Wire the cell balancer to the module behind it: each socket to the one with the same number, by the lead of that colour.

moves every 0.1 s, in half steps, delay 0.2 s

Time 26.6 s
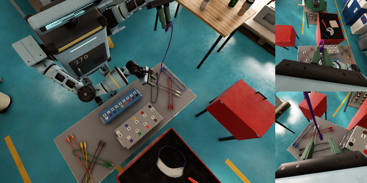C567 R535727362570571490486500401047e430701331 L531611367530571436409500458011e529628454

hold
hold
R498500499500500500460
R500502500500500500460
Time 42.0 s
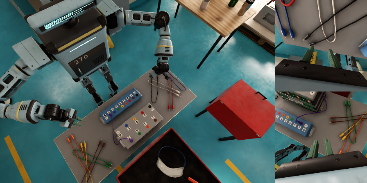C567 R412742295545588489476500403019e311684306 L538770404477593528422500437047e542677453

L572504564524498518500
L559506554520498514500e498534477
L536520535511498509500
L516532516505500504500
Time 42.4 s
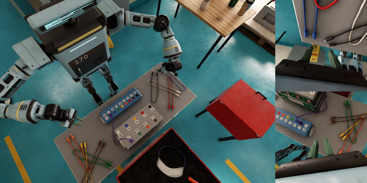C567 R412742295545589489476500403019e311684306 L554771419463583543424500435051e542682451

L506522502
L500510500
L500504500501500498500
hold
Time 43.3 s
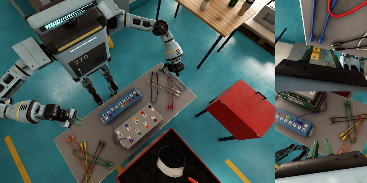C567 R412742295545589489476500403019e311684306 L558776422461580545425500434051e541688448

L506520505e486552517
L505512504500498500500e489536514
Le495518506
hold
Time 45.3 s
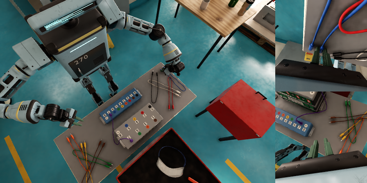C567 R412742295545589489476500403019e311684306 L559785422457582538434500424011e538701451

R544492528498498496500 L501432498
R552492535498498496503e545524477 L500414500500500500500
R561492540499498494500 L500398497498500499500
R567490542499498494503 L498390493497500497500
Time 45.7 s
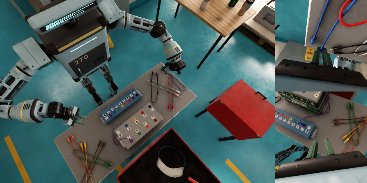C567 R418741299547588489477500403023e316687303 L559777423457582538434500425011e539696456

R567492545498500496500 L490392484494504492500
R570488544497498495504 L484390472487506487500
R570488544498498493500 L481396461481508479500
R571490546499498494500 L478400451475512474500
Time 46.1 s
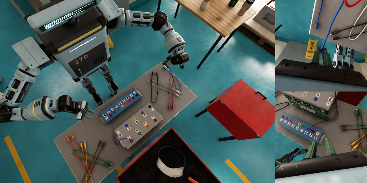C567 R432739308550586489478500402029e330695298 L558754421461585536433501426011e540686465

R570490547499498494500 L475398446472512474500
R570490544498498493506e584524492 L475400446472512474500
R571490546498498493500e586520496 L475398443470512473500
R570490547499498494503 L475398443469512475500
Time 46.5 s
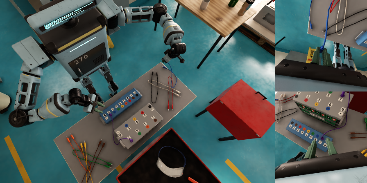C567 R447737318554584489480500402033e348703295 L553731411480595522428501431011e540677472

R568488546499498494500 L475396446468512476500e499468502
R568492546499498494503 L473398444469512477500e501468496
R571490546498498493500 L473396442468512476500
R570490544498498493503 L473398444468512476500
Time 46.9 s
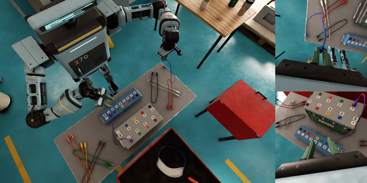C567 R463735328558581489481500402042e367707295 L548708399500600500422501438011e540671474

R571488546498498493500 L472392443467514478500
R568488546499498494503 L472392443467512480500
R568490546499498494500e572498529 L472392440465512479500
R568490546498498493503e570494532 L472392443465512479500
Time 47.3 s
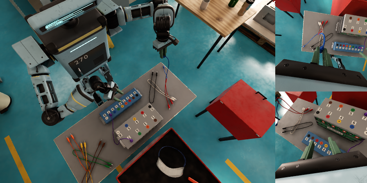C567 R478733337562578489482500402048e385710300 L542685387517595476416501445011e540665470

R568490546498498493500e567496535 L472392446466512482500
R568490546499498494503e565496538 L472390449467512483500
R568490543499498494500e562496538 L479388457473510486500
R567488542501498493500e556494539 L484386469479508491500
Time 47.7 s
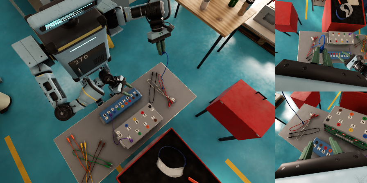C567 R494731348565575489484500401054e400709307 L535661374527583450412500453011e541658463

R561490540499498494500e549494538 L490388481487504494500
R552490535499498494503e543492536 L494388492
R540494530499500494500e531494528 L497392497
R529496519 L498402499498500499500
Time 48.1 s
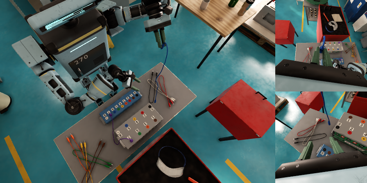C567 R506729356568573490485500401057e413708316 L532640367529572437409500458011e539649455

R516496508 L498422499e476446485
R506498505500498500500 L500446500e479456501
L502474501500500500500e488476505
L500490500
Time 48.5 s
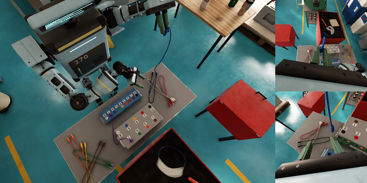C567 R515728361570571490485500401060e419707321 L531616367530571436409501458011e534636448

hold
hold
L500500500
R500500500
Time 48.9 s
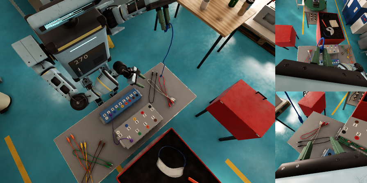C567 R515727361570571490486500401060e419706321 L531612367530571436409501458011e532633448

hold
hold
hold
hold
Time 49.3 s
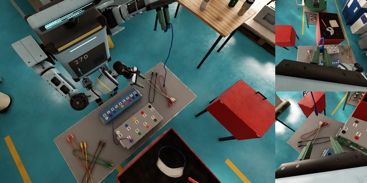C567 R515727361570571490486500401060e419706321 L531612367530571436409501458011e532633448

hold
hold
hold
hold
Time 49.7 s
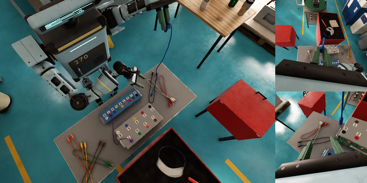C567 R515728361570571490486500401060e419707321 L531612367530571436409501458011e532633448

hold
hold
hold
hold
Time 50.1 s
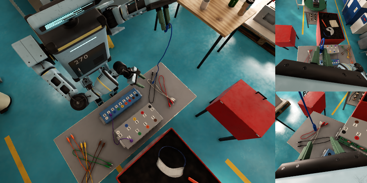C567 R515728361570571490486500401060e419707321 L531612367530571436409501458011e532633448

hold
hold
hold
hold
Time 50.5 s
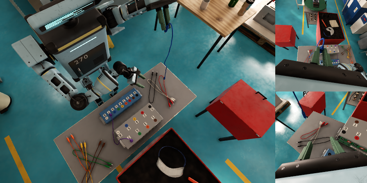C567 R515728361570571490486500401060e419707321 L531612367530571436409501458011e532633448

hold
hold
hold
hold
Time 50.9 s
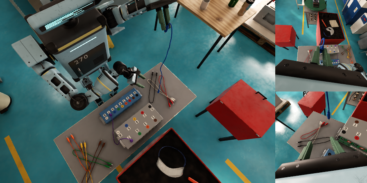C567 R515727361570571490486500401060e419707321 L531612367530571436409501458011e532633448

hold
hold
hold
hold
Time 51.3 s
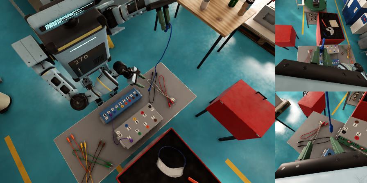C567 R515727361570571490486500401060e419707321 L531612367530571436409501458011e532633448

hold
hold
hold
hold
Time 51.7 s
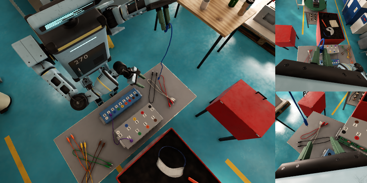C567 R515728361570571490486500401060e419707321 L531612367530571436409501458011e532633448

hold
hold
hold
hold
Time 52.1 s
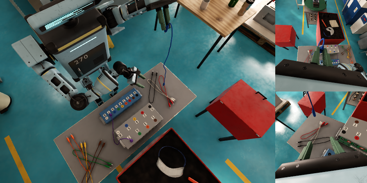C567 R515728361570571490486500401060e419707321 L531612367530571436409501458011e532633448

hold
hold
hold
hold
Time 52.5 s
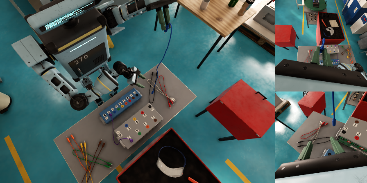C567 R515728361570571490486500401060e419707321 L531612367530571436409501458011e532633448

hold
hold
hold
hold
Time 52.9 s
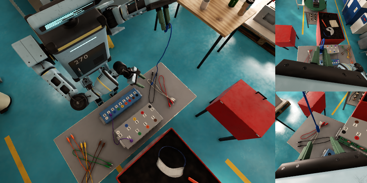C567 R515728361570571490486500401060e419707321 L531612367530571436409501458011e532633448

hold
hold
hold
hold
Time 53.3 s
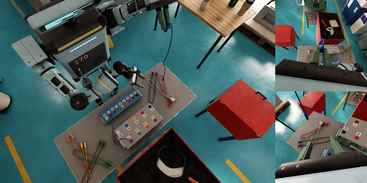C567 R515728361570571490486500401060e419707321 L531612367530571436409501458011e532633448

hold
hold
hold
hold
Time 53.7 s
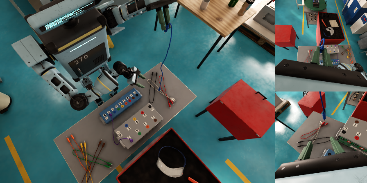C567 R515728361570571490486500401060e419707321 L531612367530571436409501458011e532633448

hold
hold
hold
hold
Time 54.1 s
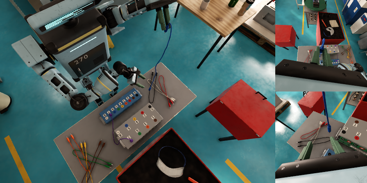C567 R515728361570571490486500401060e419707321 L531612367530571436409501458011e532633448

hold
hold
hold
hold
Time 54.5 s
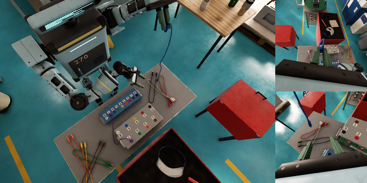C567 R515728361570571490486500401060e419707321 L531612367530571436409501458011e532633448

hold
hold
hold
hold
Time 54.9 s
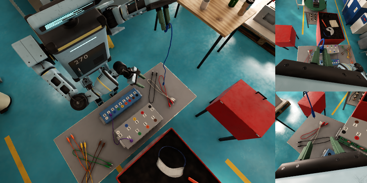C567 R515727361570571490486500401060e419707321 L531612367530571436409501458011e532633448

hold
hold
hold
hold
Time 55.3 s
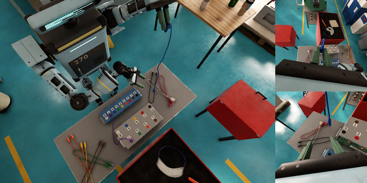C567 R515728361570571490486500401060e419707321 L531612367530571436409501458011e532633448

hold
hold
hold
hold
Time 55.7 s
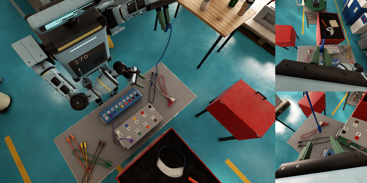C567 R515728361570571490486500401060e419707321 L531612367530571436409501458011e532633448

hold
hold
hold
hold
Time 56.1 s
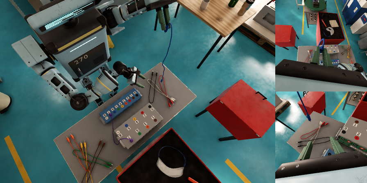C567 R515728361570571490486500401060e419707321 L531612367530571436409501458011e532633448

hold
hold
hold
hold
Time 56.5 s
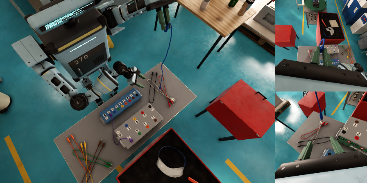C567 R515728361570571490486500401060e419707321 L531612367530571436409501458011e532633448

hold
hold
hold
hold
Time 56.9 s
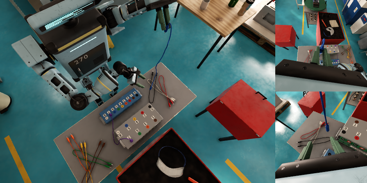C567 R515728361570571490486500401060e419707321 L531612367530571436409501458011e532633448

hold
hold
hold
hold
